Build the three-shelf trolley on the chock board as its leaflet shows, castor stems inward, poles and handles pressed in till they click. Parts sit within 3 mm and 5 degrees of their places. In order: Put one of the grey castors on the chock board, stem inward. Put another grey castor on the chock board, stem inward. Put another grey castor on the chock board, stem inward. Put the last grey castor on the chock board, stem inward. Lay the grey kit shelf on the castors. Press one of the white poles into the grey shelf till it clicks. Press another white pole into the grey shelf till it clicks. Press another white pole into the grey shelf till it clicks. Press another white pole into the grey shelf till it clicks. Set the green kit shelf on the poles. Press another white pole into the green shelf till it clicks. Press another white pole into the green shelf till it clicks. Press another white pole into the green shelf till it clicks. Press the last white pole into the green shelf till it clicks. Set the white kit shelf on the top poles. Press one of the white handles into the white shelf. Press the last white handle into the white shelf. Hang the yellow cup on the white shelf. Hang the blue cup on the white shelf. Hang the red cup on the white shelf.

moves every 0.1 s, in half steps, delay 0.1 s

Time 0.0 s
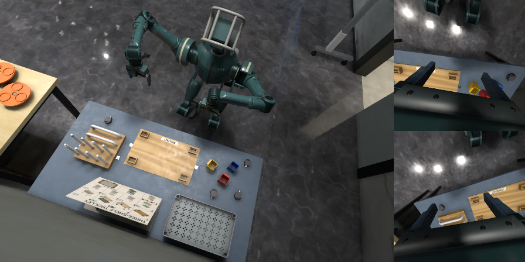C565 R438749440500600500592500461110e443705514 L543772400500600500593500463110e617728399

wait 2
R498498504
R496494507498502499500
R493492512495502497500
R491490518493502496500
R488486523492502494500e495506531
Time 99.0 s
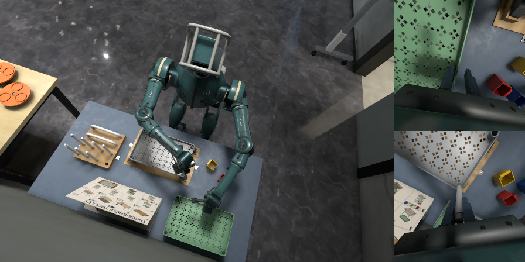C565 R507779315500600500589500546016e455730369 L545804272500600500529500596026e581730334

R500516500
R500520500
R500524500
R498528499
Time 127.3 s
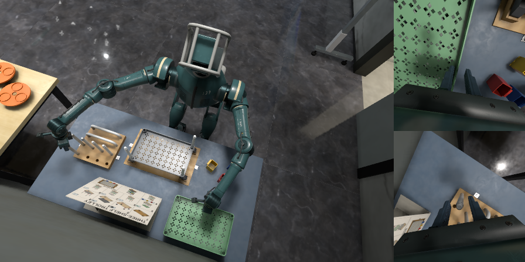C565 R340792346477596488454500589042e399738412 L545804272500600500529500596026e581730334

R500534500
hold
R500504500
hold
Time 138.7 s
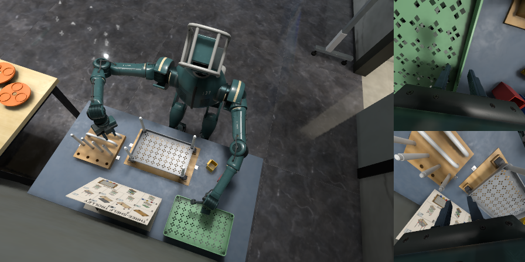C565 R406767355503599485578507562036e393724438 L544818271500600500529500596041e577740334

hold
hold
hold
hold
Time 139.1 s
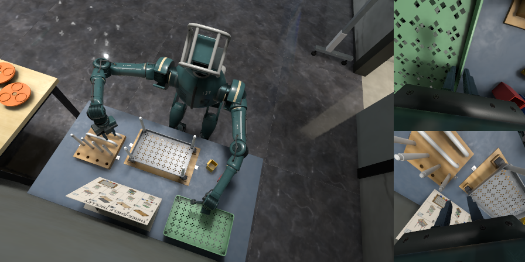C565 R406767355503599485578507562036e393724437 L544818271500600500529500596009e577740334

hold
hold
hold
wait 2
L500482500
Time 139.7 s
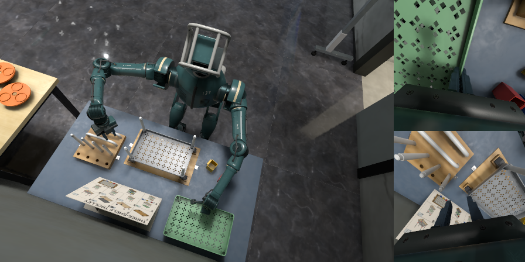C565 R406767355503599485578507562036e393724437 L544818271500600500529500596004e577740334

L500462500
L497436501
L494414506
L485394519
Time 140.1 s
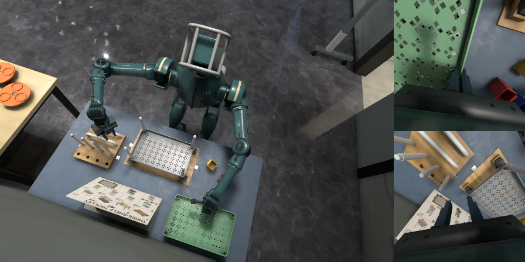C565 R406767355503599485578507562036e393724437 L544805272500600501528499596004e580732334

L478386533
L468388547e526420514
L462392559e520422518
L456400570e516428520
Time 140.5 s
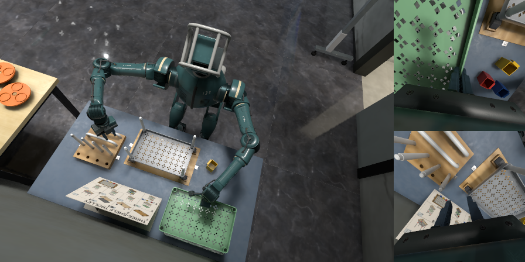C565 R406767355503599485578507562036e393724437 L537781282500600500528500596004e586715337

L451408576
L448416581498502499500
L445422586
L441430593
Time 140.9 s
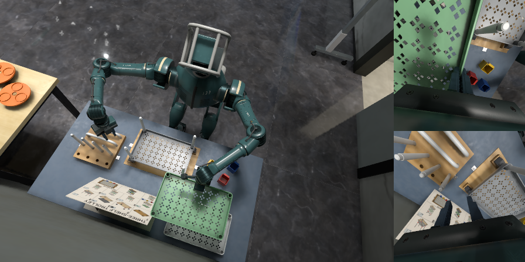C565 R406767355503599485578507562036e393724437 L526763299500600500529500596004e587702341

L439438597
L439448601
L438456603e474456523
L437464605e467458523
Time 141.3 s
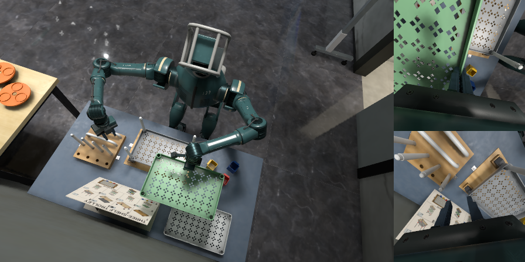C565 R406767355503599485578507562036e393724437 L513752320500600500529500596004e583693346

L437470609e462462525
L439478610e457468525
L439484610e450470526
L439494610e446472525
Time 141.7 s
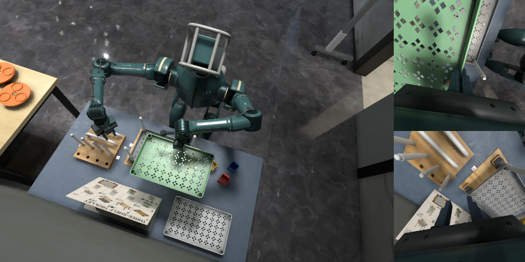C565 R406767355503599485578507562036e393724437 L500746344500600500529500596004e573686351

L440502613e441476530
L443508610e437480532
L449516604e437486532
L459522582e447492524
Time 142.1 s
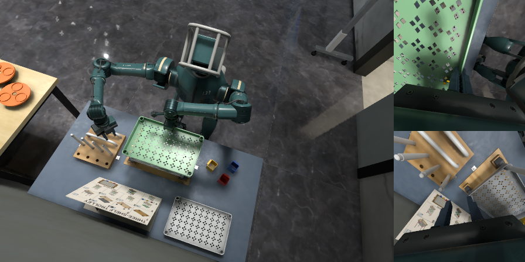C565 R406767355503599485578507562036e393724437 L487748368500600500529500596004e560681358

L472528557e459500517
L485530528e476504507
L495528509e488506501
L500516500e496504498
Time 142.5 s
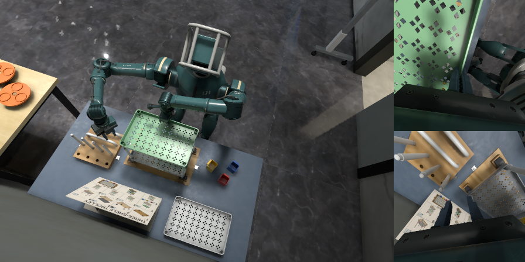C565 R406767355503599485578507562036e393724437 L483755376500600500529500596004e554682360

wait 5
L500500500
hold
hold
hold
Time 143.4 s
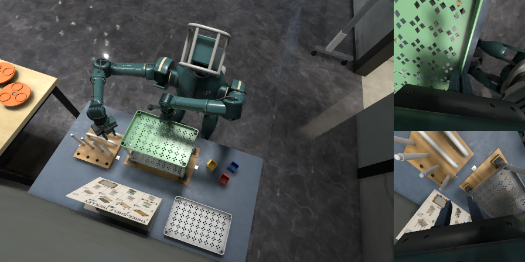C565 R406767355503599485578507562036e393724437 L483756376500600500529500596004e554683360

L498500499
L499504497497500501500
L500508496
L499508497
L499508497
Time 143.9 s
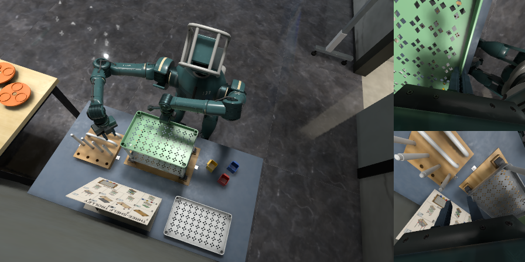C565 R406767355503599485578507562036e393724437 L483757375500600500529500596004e553683359

L498510499
L500510500499500502500
L500508500
L500508500
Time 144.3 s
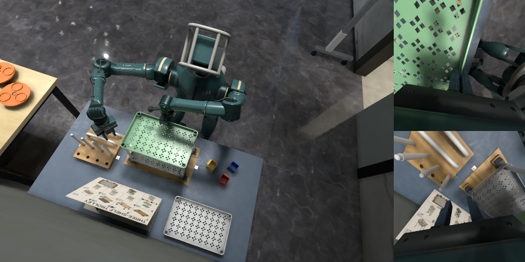C565 R406767355503599485578507562036e393724437 L483759375499600500529500596004e553684359

L500510500
L500510500
L500510500
L500508500497500501500
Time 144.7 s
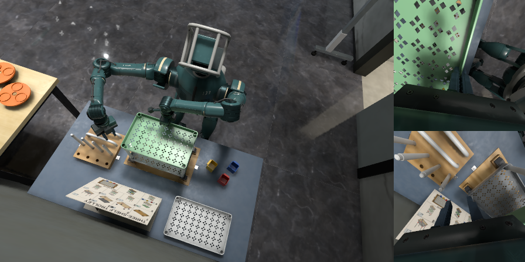C565 R406767355503599485578507562036e393724437 L483762375499600500529500596004e552685358

L500508500
L500508500
L500512500
L500514500
L500500500
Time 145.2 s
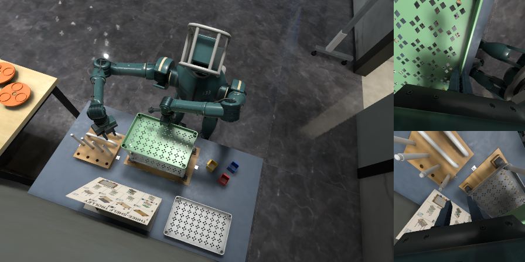C565 R406767356503599485578507562036e393724437 L483763375498600499529501596004e552684358

hold
hold
hold
hold
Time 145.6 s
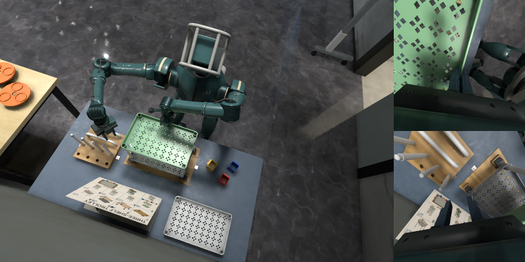C565 R406767355503599485578507562036e393724438 L483762375499600499529501596004e552685358

R500500500500500500506 L498500499500500500522
hold
hold
hold
hold
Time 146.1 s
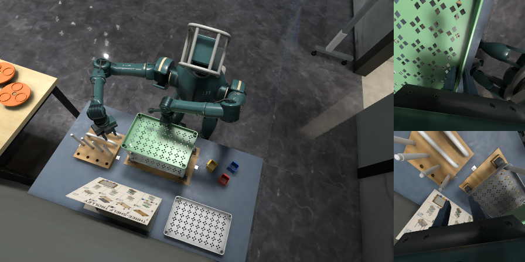C565 R406767355503599485578507562042e393724438 L483763375499600500529501596026e552685358

hold
R498500499 L502498501
R489506492497504496500 L502482501
R475512482497510494500 L500464500
R456524472495518488500 L501452498
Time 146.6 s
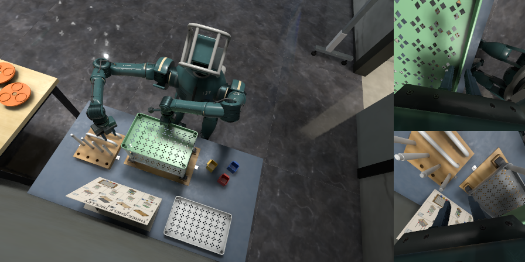C565 R404768354504599484579507560042e393725437 L483760375498600499529501596026e553684359

R446536465492524485500 L506448492
R453544468492522485500 L525450475
R468550476494514490500 L545456454
R482562486496508495500 L566464431499500497500e575494483
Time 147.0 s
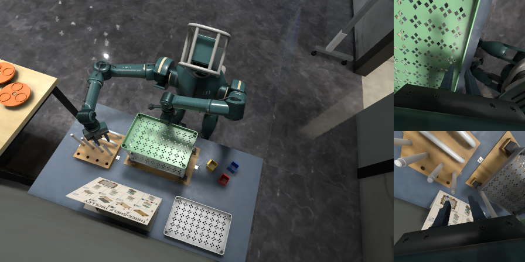C565 R394776348512597478588500548042e393728435 L487749372498600499529501596026e562681358

R493572496 L579474415e586502480
R497572501 L583486408e587514476
R500564500 L584500402501500498500e583522476
R501550498 L580514400
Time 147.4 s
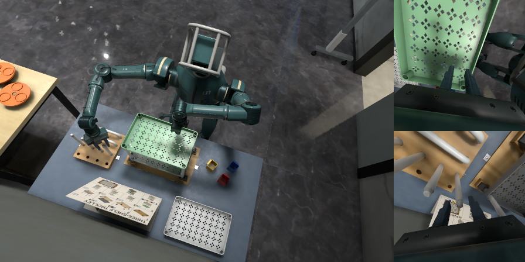C565 R393791347512596477589500546042e392732434 L504744353499600499529501596026e580684353

R500536500 L574526399499500497500
R500518500 L569538401
L563550402
L556560403
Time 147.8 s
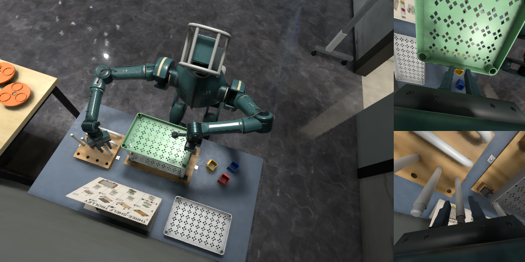C565 R393798347512596477589500546042e392733434 L520751332500600500529500596026e593693348

L551568405e524542481
L544578408e515544481
L538584412e508552477
L534588414499500502500e502554476
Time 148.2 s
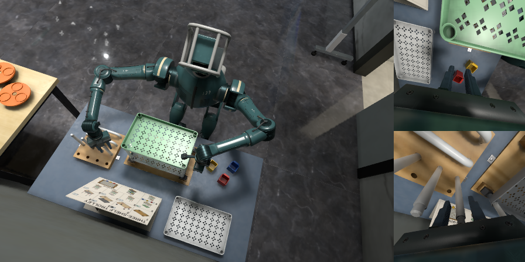C565 R393798347512596476589500546042e392733434 L531767312501600500529500596026e597703343

L531592417e492552477
L527594419
L524596420
L523598422499500502500
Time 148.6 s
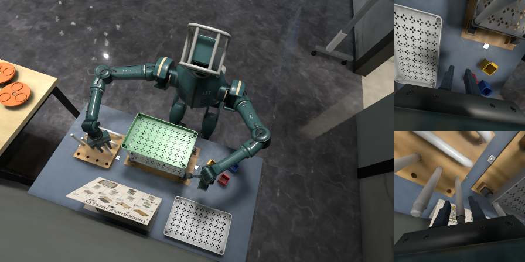C565 R393798347512596476589500546042e392733434 L538787294501600500529500596026e594716338

L521600423
L518594428
L514584435499500502500
L510562451
